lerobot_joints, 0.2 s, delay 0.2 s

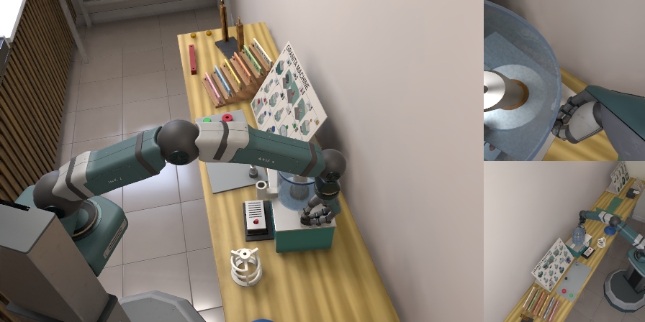R joints 68 60 55 65 6, 309 -566 962, -16 58 -80, 21 -77 -60, 13, tips 15 33 125, 24 61 126, 6 62 125. Torso joints 692. Base. Camera -386 -654 1954, 63 25 -74, 31 -95 -6
{"j1.pos": 68.0, "j2.pos": 59.8, "j3.pos": 55.4, "j4.pos": 64.6, "j5.pos": 6.4, "grip.pos": 13, "thumb_x.pos": 15.4, "thumb_y.pos": 33.3, "thumb_z.pos": 124.7, "index_x.pos": 23.6, "index_y.pos": 60.7, "index_z.pos": 125.9, "middle_x.pos": 6.0, "middle_y.pos": 61.5, "middle_z.pos": 125.5, "t1.pos": 692.3, "forward.pos": 0.0, "left.pos": 0.0, "turn_left.pos": 0.0}

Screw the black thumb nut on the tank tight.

{"j1.pos": 69.2, "j2.pos": 57.9, "j3.pos": 59.7, "j4.pos": 62.2, "j5.pos": 25.3, "grip.pos": 0, "thumb_x.pos": 15.3, "thumb_y.pos": 42.1, "thumb_z.pos": 122.3, "index_x.pos": 22.8, "index_y.pos": 54.9, "index_z.pos": 124.2, "middle_x.pos": 6.0, "middle_y.pos": 57.1, "middle_z.pos": 123.8, "t1.pos": 692.1, "forward.pos": 0.0, "left.pos": 0.0, "turn_left.pos": 0.0}
